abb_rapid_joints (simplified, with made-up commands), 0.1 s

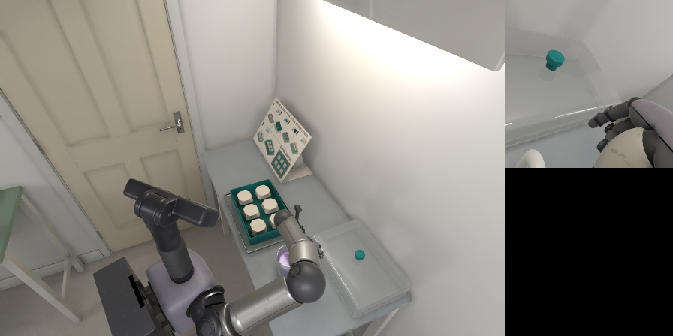R joints 135 25 50 113 92 83 -29, 484 -97 154, 21 11 -97, 30 -95 -4, 51, tips 13 -4 105, 12 83 105, 6 37 62, -8 34 55. Torso joints 750. Base. Camera 3 -447 1099, 41 61 -68, 81 -58 -3
MoveAbsJ [135.4,25.1,49.5,113.1,92.4,83.4,-28.7], v10, fine, tool0;
g_MoveTo 50.7;
Set_thumb [12.6,-3.6,104.6];
Set_index [12.3,82.5,105.2];
Set_middle [5.6,36.9,62.4];
Set_ring [-8.1,33.7,55.1];
Set_torso [749.9];
Set_base [0.0,0.0,0.0];

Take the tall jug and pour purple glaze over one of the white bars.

MoveAbsJ [138.6,34.8,47.9,123.8,82.3,74.9,-27.3], v500, fine, tool0;
g_MoveTo 51.1;
Set_thumb [12.8,-3.4,104.6];
Set_index [12.4,82.0,105.3];
Set_middle [5.6,37.0,61.8];
Set_ring [-8.1,33.6,55.2];
Set_base [0.1,-0.2,0.0];
